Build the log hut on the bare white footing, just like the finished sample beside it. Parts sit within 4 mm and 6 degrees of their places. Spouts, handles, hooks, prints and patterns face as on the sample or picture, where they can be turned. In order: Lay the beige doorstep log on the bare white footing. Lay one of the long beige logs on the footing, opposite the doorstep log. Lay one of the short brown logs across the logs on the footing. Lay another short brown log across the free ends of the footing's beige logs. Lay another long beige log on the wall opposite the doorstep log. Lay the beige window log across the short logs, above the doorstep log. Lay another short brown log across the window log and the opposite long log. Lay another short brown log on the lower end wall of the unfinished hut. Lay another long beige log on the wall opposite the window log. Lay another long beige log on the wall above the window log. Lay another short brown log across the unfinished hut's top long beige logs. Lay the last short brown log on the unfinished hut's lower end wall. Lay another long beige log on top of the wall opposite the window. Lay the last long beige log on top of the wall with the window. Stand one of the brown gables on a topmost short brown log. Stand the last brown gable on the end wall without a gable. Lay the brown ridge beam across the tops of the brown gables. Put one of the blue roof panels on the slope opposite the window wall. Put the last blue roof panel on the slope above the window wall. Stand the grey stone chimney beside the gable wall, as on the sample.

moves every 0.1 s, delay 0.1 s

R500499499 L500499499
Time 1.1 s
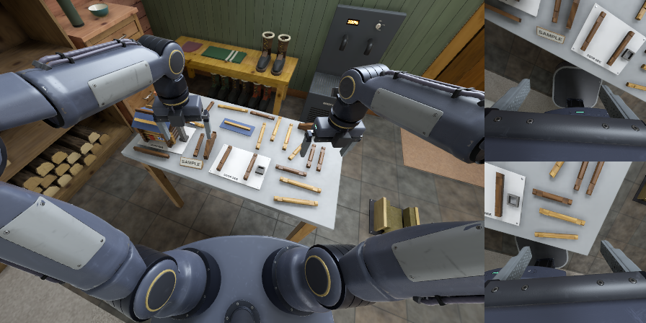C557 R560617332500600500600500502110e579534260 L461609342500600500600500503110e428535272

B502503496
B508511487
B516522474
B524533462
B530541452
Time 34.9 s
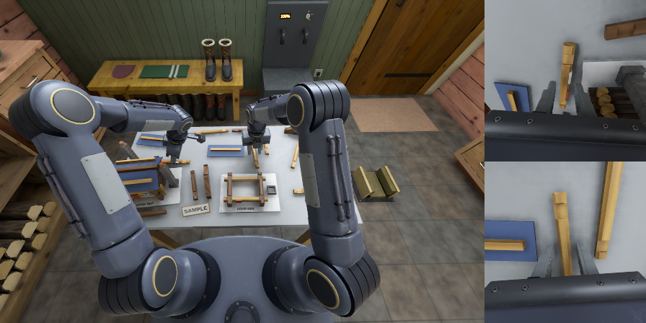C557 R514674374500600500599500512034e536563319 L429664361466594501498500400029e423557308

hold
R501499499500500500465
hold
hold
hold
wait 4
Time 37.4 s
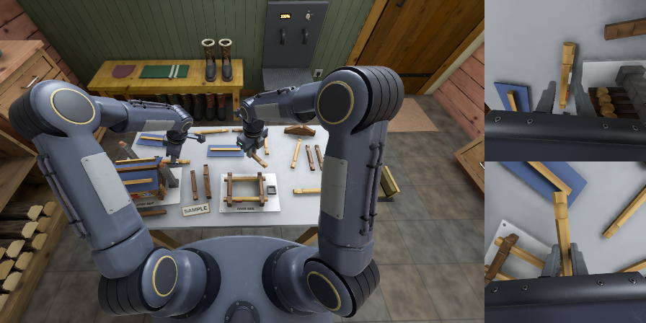C557 R509655356500600500567500575015e544548306 L429664361466594501498500400029e423557308

R496498483500482500500
R496500482500481500500
R495500483500481500500
R495501483500481500500
R496502483500481500500
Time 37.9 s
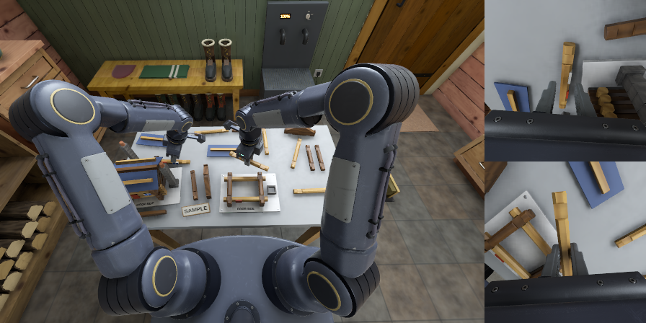C557 R506656347500600500536500593015e546546304 L429664361466594501498500400029e423557308

R495503482500481500500
R496504482500481500500
R496505483500481500500
R496506485500483500500
R497506489500488501500
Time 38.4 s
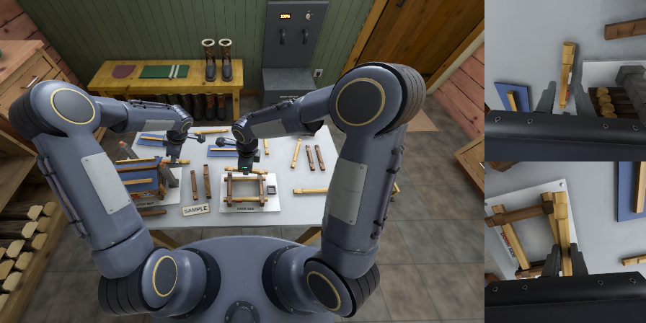C557 R504658339501600500505500600015e547545303 L429664361466594501498500400029e423557308

R498506492500492501500
hold
hold
hold
R501503500 L500506499
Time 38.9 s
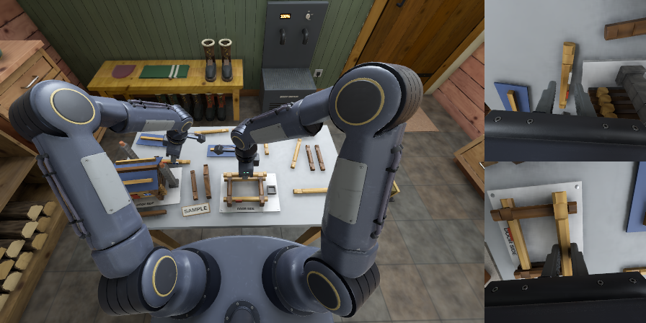C557 R503660338500600500498500600015e547545304 L429665361466594501498500400029e423557308

R501507499 L499513499
R500509499 L499516499
R500508499 L500515499
R500506499 L501511499
R501503499 L501507499
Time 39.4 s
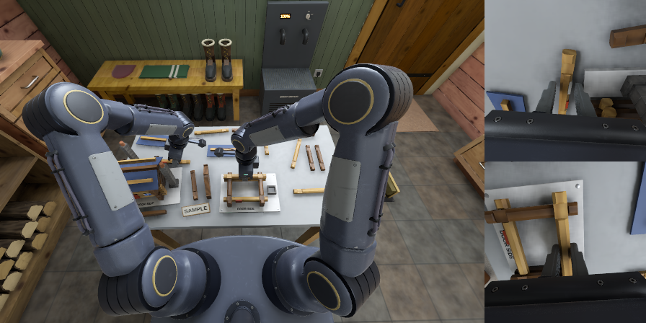C557 R503664337500600500498500600015e546547306 L429672361466594501498500400029e424561312

R501501499
L500500499
R500500499500500500515 L500499499500500500471
hold
hold
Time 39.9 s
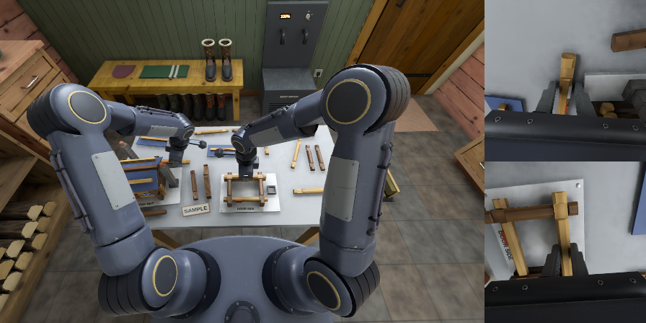C557 R503664337500600500498500600025e545547306 L429673361466594500498500400029e424561312

hold
hold
hold
R501498500 L501498499
R502492500 L504493500
R505486501500503500500 L510486501
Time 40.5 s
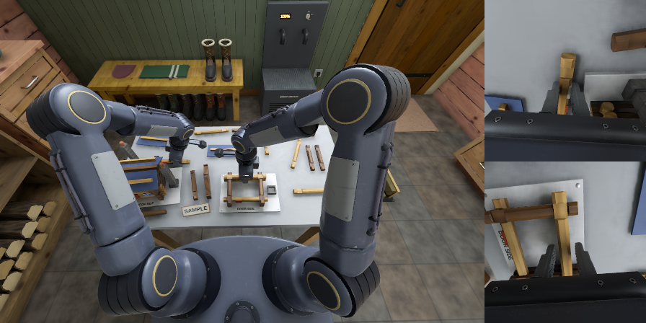C557 R504662338500600500499500600030e546547305 L430671361466594500498500400017e424561312

R515480504500508500500 L524480501
R525479508500513500500e515490486 L538478500
R532483511500517500500 L548478497500499500500
R534489511500519500500 L552481492
R535493511500519500500 L552484485500499500500
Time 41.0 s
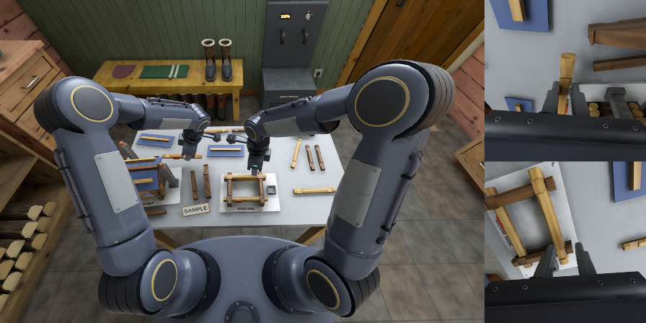C557 R518654343500600500527500596030e554542299 L452660360466594500499500400017e433557311

R534496511500519499500 L549486479e520495500
R534498512500519499500 L548488473
R534499512500519500500 L544491469
R534501511500519500500 L543491465500499500500
R534502511500519500500 L542492462
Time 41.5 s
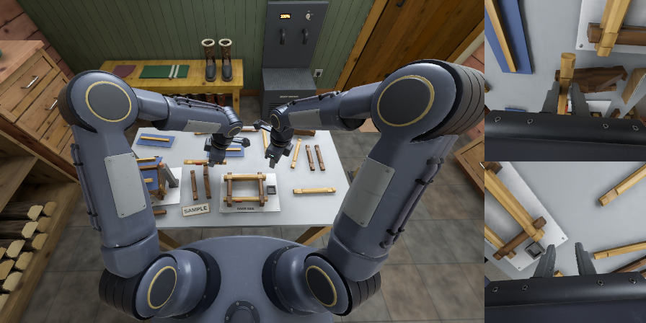C557 R535654349500600499556501583030e561542298 L475655346465594500500500400017e445552309

R533502512501518500500 L540495462
R534502512501519499500 L540496461499499500500
R534503511500519499500 L540498461
R534504511500519500500 L540500462500499499500
R534506511500519500500 L540504465
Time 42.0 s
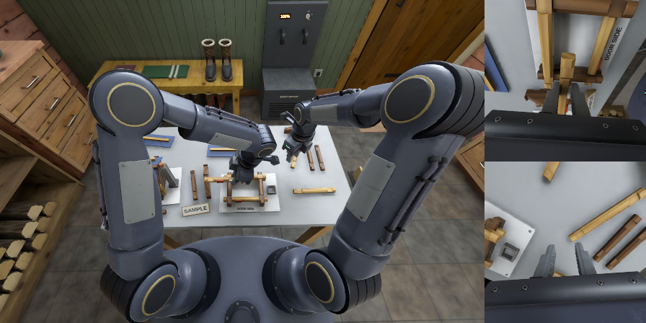C557 R555656356500600500584500555030e565544299 L499654323466594500502500400017e458550307

R533506512500519500500 L537508470
R533506512500519500500 L526511481
R533506511501518499500 L514512490
R533507511500518499500 L505507496
R533508511500519500500 L501502499
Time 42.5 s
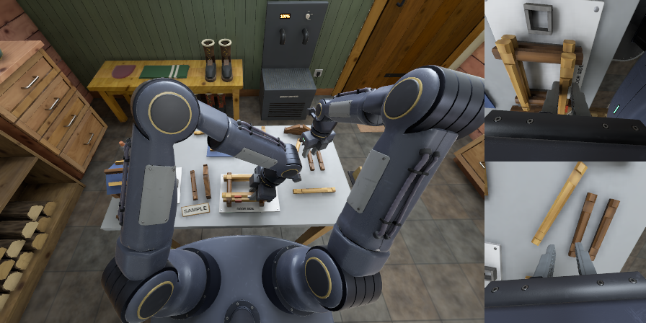C557 R573660363500600499597500523030e569548304 L509659316466594499502500400017e470554307

R532509511500518500500 L499499500500499500500
R529510510500516500500
R521509507501512499500
R512507503501508499500
R505504501
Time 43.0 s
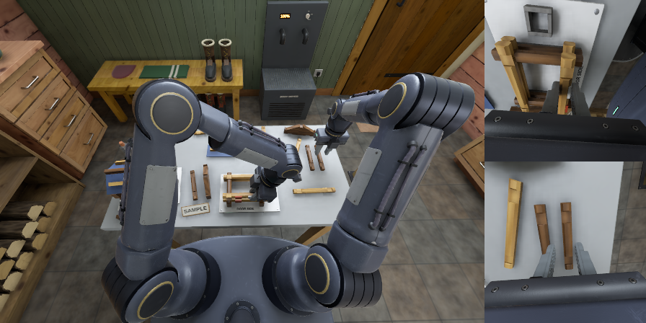C557 R585665367500600500600500500030e573554309 L509659316466594499502500400017e470554307

hold
R499499500500500500500
hold
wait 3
R498498499 L499500499
L498500499
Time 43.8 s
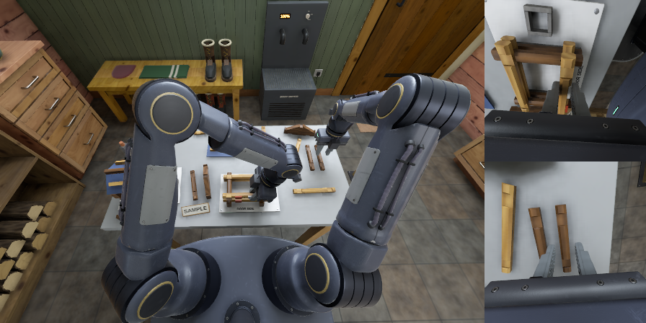C557 R585665367500600500600500500030e573555310 L509659316466594499502500400017e470554308

hold
hold
hold
R499506499 L500503499500501500500
R499513499 L500507499
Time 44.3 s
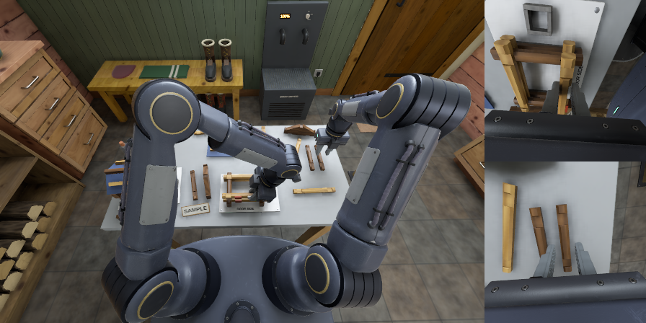C557 R585667367500600500600500500030e573555310 L509660316466594499502500400017e470554308

R499516499 L500509499499500500500
R499515499 L500508499
R499511499 L499505499
R499506499 L499503499
R499502499
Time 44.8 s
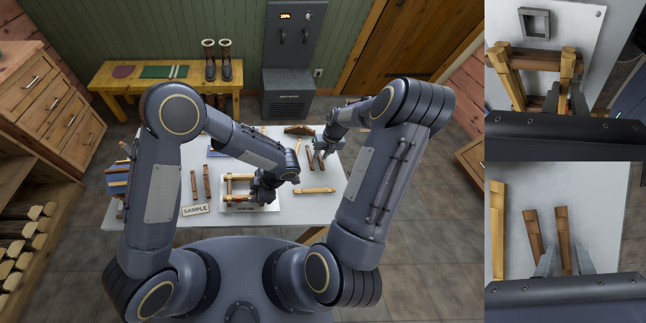C557 R585673367500600500600500500030e573558314 L509663316466594498502499400017e471556309

hold
hold
R500499500500500500469 L499500499500500500518
hold
R499499499
hold
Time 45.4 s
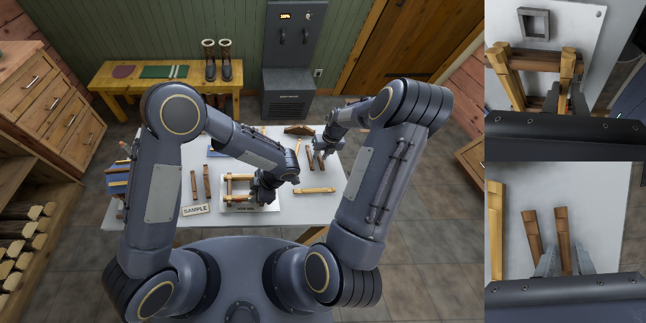C557 R585674367500600499600500500028e573559314 L509663316466594498502499400027e471556309

hold
hold
R499495499 L498496500500501500500
R498489498 L497489500500502499500
R490483494 L492483502500505498500
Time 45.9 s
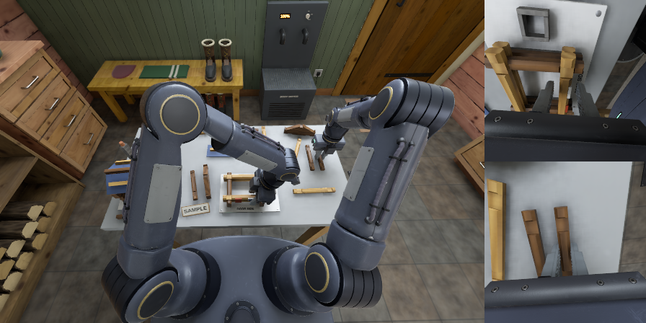C557 R585672367500600499600500500015e573557313 L508662316466594499501499400035e470555309

R478478487 L484479505500511497500
R467477480 L477481507499515496500e465487494
R460480475 L474484508499517496500e462489495
R457485474500499500500 L473489508499517496500e464490493
R456487474 L473492508498518496500
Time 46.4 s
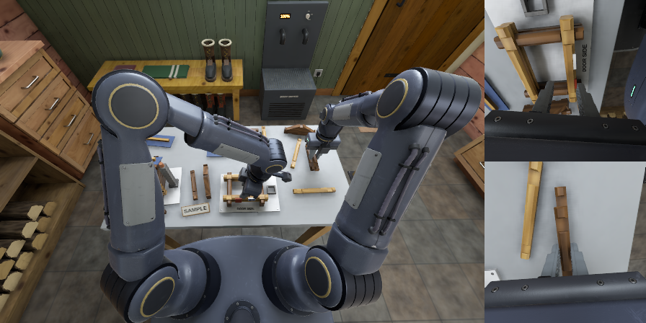C557 R568662357500600500600500500015e566546303 L497653320473596505474498403035e453548305

R454489473 L473494508498518496500
R454491472 L474496508497518496500
R454492472 L473497508497518496500
R455493473500499500500 L473498508497518496500
R454495472 L473499508497518496500
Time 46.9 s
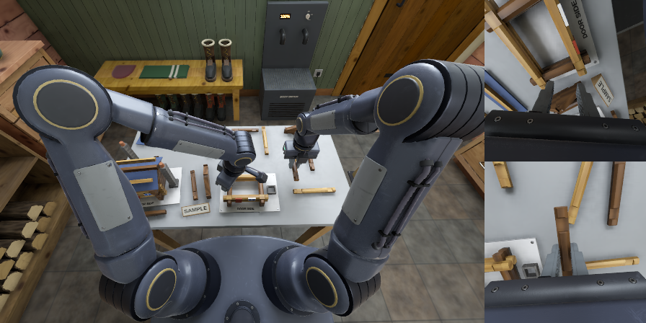C557 R546658344500600500600500500015e556539293 L484651325482598508446497416035e435545299

R455496472 L474500507497518497500
R456497473 L473501507497518498500
R458499474500499501500 L473503507496518498500
R467502480 L474504507496518498500
R478504486 L474505507496518498500
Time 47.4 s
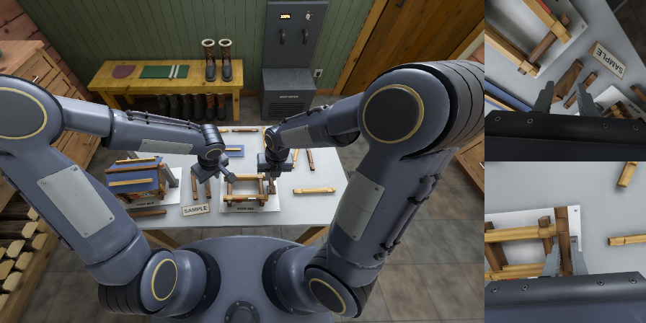C557 R523656330500600500600500502015e547536288 L470652329490599505421495439035e422546294

R489503492 L473507507496518498500
R496501497 L473509507495518498500
L475513506496517499500
L476519505496516500500
L482521504497512500500
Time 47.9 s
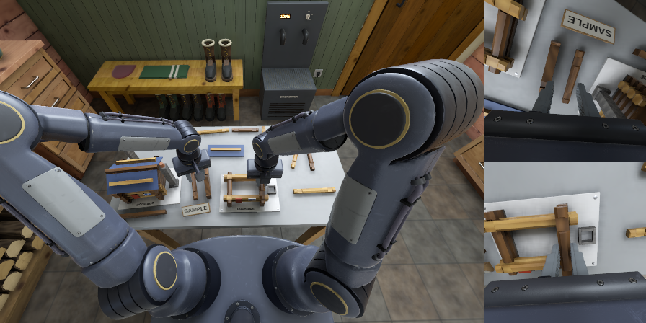C557 R518658328500600500600500502015e545536288 L456658333494600500406494467035e412551294

L491519502498506500500
L497513500500502500500
L500505499
hold
hold
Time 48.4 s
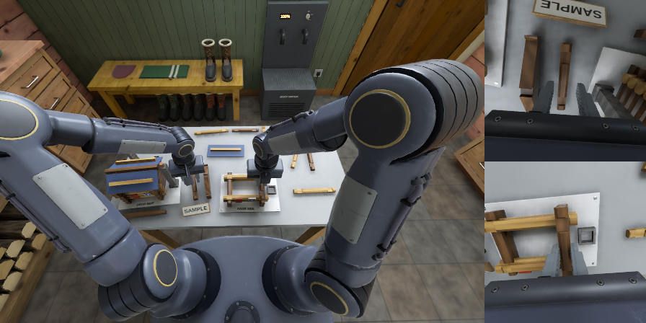C557 R518658328500600500600500502015e545536288 L452665334494600498403494476035e411554297

hold
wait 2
R501500499 L502499500
hold
R502500499
R501500499
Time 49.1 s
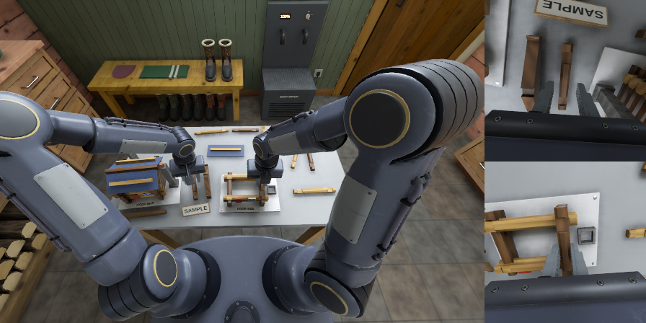C557 R519658328500600500600500502015e545536288 L453665334494600498403494476035e411554297

hold
R500500499 L500501499
R500503499 L500506499
R501507499499499500500 L500512499
R501508499 L500516499
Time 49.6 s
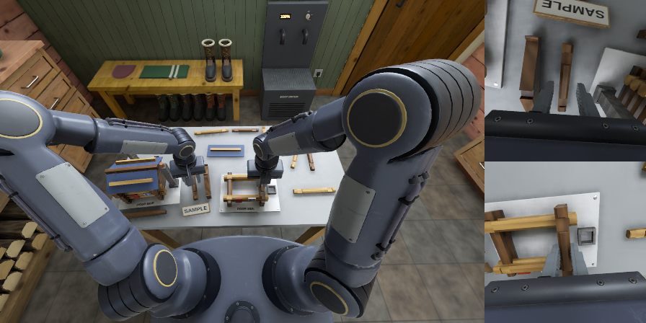C557 R519660328500600500600500503015e544537290 L452668334494600498403494476035e411556299

R500507499 L500516499
R500505499 L500511499
R500504499 L501506499
L501502499
R501500499
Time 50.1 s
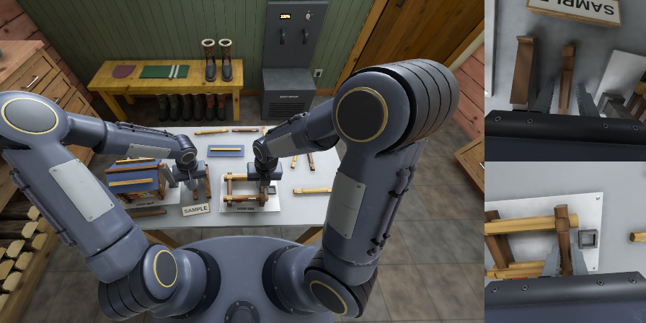C557 R519662327500600499600500503015e543538292 L452673334494600498403494476035e412558303

hold
R501500499500500500519 L500499499500500500465
hold
hold
hold
hold
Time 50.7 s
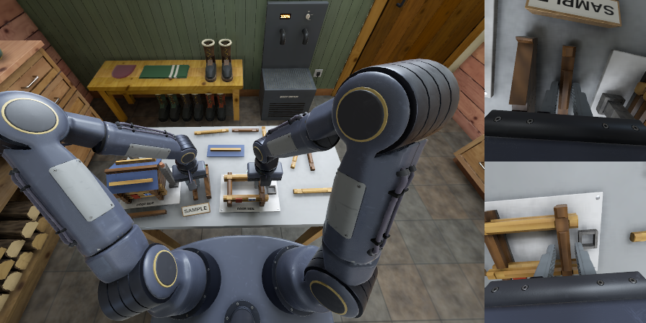C557 R519662327500600499600500503034e543538292 L452673334494600498403494476016e412558303

hold
R500498500 L501498500
R500493501 L501492500
R501487505 L501483499
R503482518 L504470498500501500500
R505481532 L511461497500502500500
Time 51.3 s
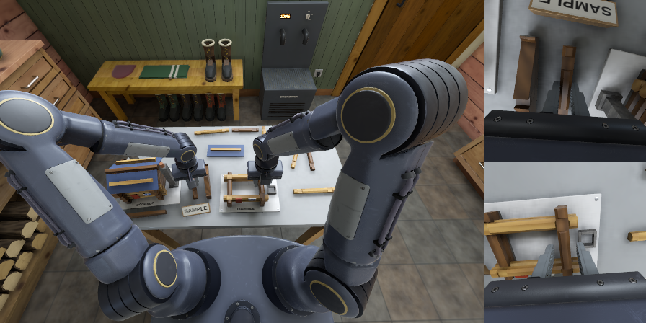C557 R519659329500600499600500503034e545537290 L453668334494600498403494476016e412555298

R507485544e500507514 L526461495500504500500
R508492549 L540468492500507499500
R508498552 L550479490500508499500e516499511
R507501552 L553489488500509499500
R507504550 L551501489500509498500
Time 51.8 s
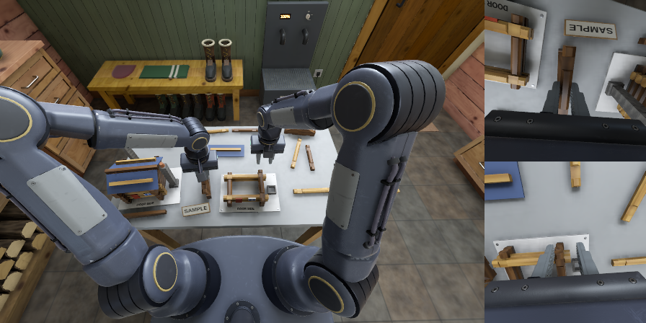C557 R522654355500600499600500503034e544544302 L471652330495600499401495486016e419551299

R507507550501499500500 L546508490500508498500
R508510551 L533513492500505499500
R507512549 L517513496500503499500
R506514545 L506508498
R505516539
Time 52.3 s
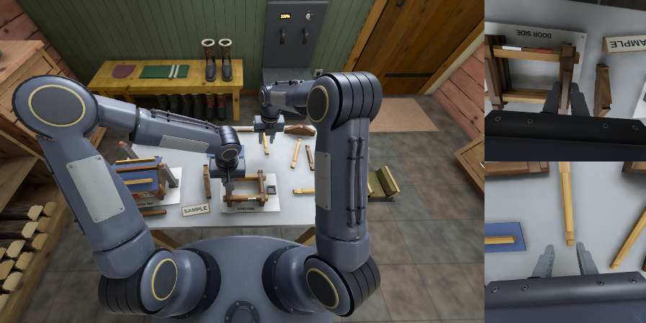C557 R526659382500600499600500504034e542561319 L489657327497600500400497497016e428555308

R504515526
R502512513
R500506504
R500502501
hold
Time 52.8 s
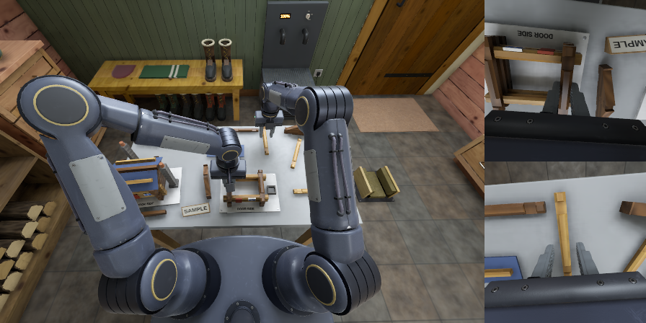C557 R527665392500600499600500504034e542569325 L489657326497600500400497497016e428555308

hold
L500499499500500499500
L500500499500500497500
L500501499501500496500
R500500499 L501502499501500496500
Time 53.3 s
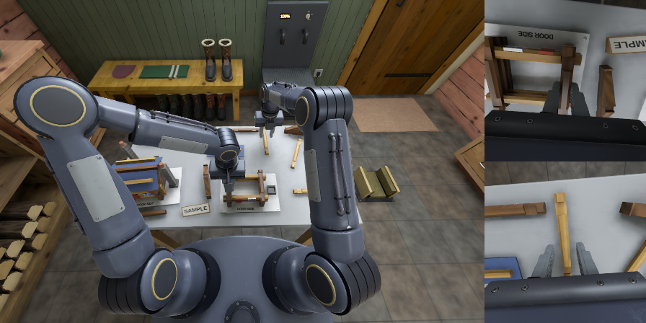C557 R527666392500600500600500504034e542569325 L489658326500600500400500497016e427555307

R500506499 L501504499500500497500
R500513499 L500506499
R500516499 L499507499
R500515499 L500506499
R500511499 L500505499
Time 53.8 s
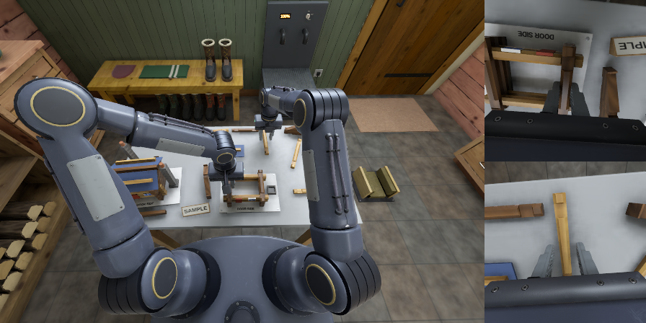C557 R527673392500600499600500504034e542572327 L489661326503600500400503497016e426556308

R500507499 L500503499
hold
hold
R500499499501500500465 L500500499500500500519
hold
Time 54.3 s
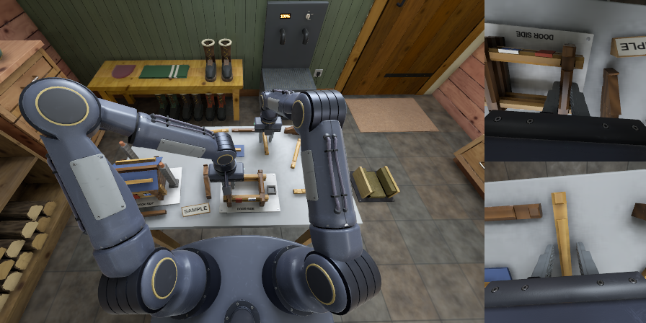C557 R527674392500600500600500504034e541573327 L489662326503600500400503497016e426556309

R500499499500500500500
hold
hold
hold
L500498500
L500492502500499500500
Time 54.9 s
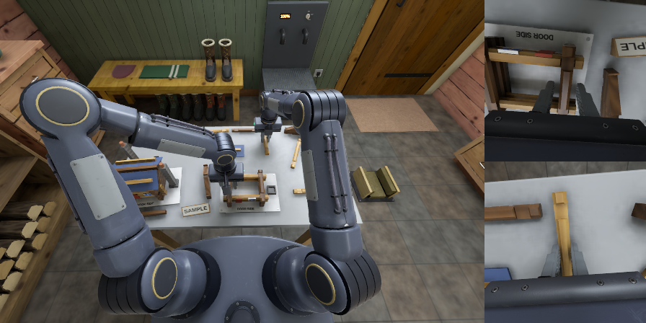C557 R527674392500600500600500504015e541573327 L489662326503600500400503497035e426557309

L499485505500496500500
L495481514501491500500
R500498499 L492481523500485500500
R499493498500499500500 L491485529500482501500
R498485496500497500500 L490491531500481501500
